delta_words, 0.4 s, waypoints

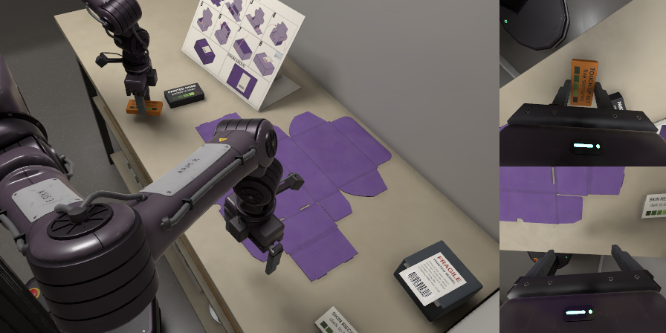R 40 699 397, 0 100 0, 65 0 -76, 110. L -256 769 879, 0 100 0, 4 0 100, 44. Base. Camera 1665, 4 76 65, 100 -6 0

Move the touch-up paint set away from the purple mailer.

R right 0 tipaway 0 L left 32 down 10 away 49 ccw 31 close 9
